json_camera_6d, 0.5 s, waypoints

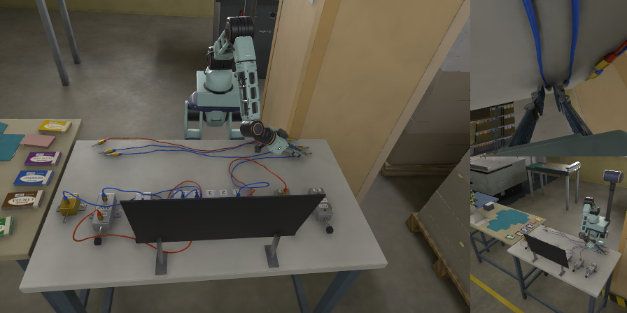R 267 -17 1317, 73 31 61, -29 -67 68, 22. Base. Camera 1809, 9 -73 -68
{"arm": {"position": [0.267, -0.017, 1.317], "rotation": [-0.616, 0.676, 0.405, -0.287, -0.671, 0.684], "gripper": 0.022}, "base": [0.000, 0.000, 0.000]}

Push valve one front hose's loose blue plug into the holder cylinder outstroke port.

{"arm": {"position": [0.267, -0.014, 1.319], "rotation": [-0.621, 0.672, 0.403, -0.281, -0.671, 0.686], "gripper": 0.000}, "base": [0.000, 0.000, 0.000]}
